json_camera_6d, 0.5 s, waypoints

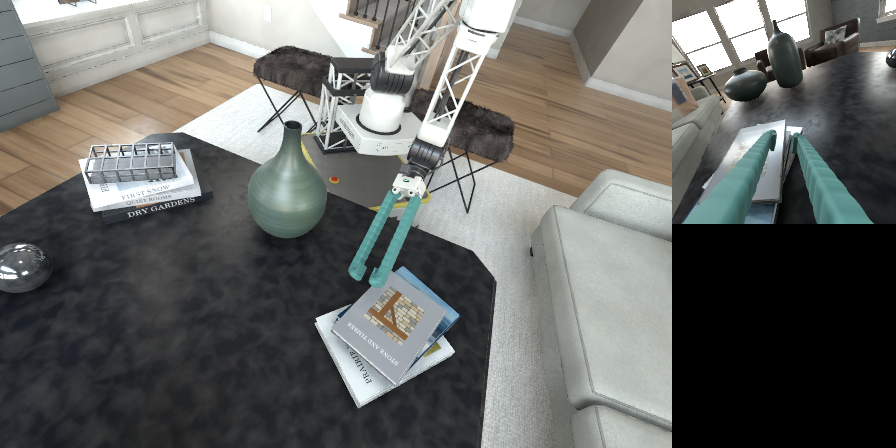R 85 136 918, -45 86 -24, -76 -23 61, 39. Camera 1286, 16 -70 -70
{"arm": {"position": [0.085, 0.136, 0.918], "rotation": [-0.469, -0.455, -0.757, -0.760, -0.228, 0.609], "gripper": 0.039}}

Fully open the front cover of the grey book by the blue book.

{"arm": {"position": [0.097, 0.166, 0.928], "rotation": [-0.470, -0.454, -0.757, -0.760, -0.228, 0.608], "gripper": 0.039}}
